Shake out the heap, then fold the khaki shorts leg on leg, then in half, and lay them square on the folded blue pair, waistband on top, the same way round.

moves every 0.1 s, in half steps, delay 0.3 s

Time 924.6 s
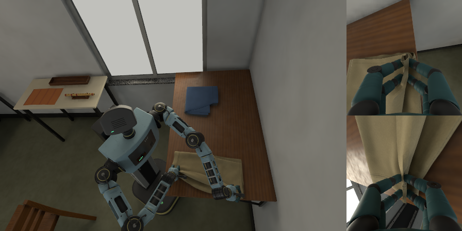C554 R463824364511585552483553417000t518490629i519505627m481508628r481491629e419752274 L557822325554582517482531407000t519511629i519495627m481493628r481509629e499747381

R498500504
hold
R498500504
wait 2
R498500502498498500500t500517492i500478487m500476486r500525485 L498498502498500498500t500483492i500522487m500524485r500474485
R498500502494498502500t500516492i500480488m500477487r500524486 L498498502496500500500t500484492i500521488m500523486r500475486
R498500500492500502500t500511495i500486493m500483492r500518491 L498498500494500500500t500488495i500514493m500517491r500482491
R498502498492500502500t500501500i500501501m500498500r500503499 L498498500492500500500t500499500i500499500m500502499r500497499
R498502496492500502500t500493502i500511504m500509503r500492502 L498498496492500500500t500506502i500489503m500491502r500508502
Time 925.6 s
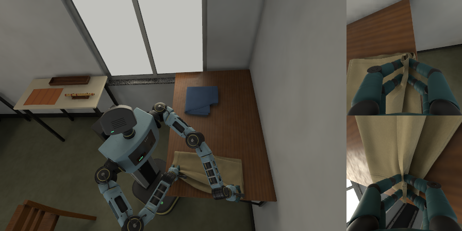C554 R463824364511585552483553417000t518490629i519505627m481508628r481491629e420752275 L557822325554582517482531406000t519511629i519494627m481493628r481509629e500747381

R498500494492500502500t500490502i500515504m500513502r500488502 L498498494492500500500t500510502i500485504m500487503r500512503
R498500492492500502500t500488502i500516503m500515502r500486502 L496498492492500500500t500511501i500485503m500485502r500514502
R498500490492500502500t500494501i500509501m500508501r500492501 L494498492i500491501m500491501r500508501
R498500490492500500500t500495500i500507500m500507500r500494500 L494498492492500500500t500505500i500494500m500494500r500506500
